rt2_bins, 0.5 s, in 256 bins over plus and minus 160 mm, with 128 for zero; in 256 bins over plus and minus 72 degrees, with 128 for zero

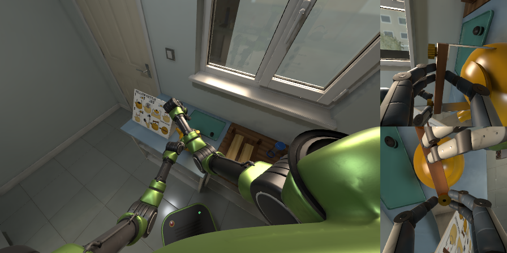R 669 -151 204, -1 -1 -100, -52 85 0, 19, tips 0 -19 145, 12 17 147, -12 17 146. L 597 -202 170, 65 -75 -14, -9 10 -99, 11, tips 0 8 141, 12 -20 146, -12 -20 146. Base. Head -18 52. Camera 103 -23 925, 58 -19 -79, -31 -95 0

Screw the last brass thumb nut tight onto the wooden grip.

0 128 127 128 128 128 131 255 128 134 126 128 123 126 128 123 126 128 128 128 128 128 128 255 128 128 128 128 128 128 128 128 128 128 128 128 128 128
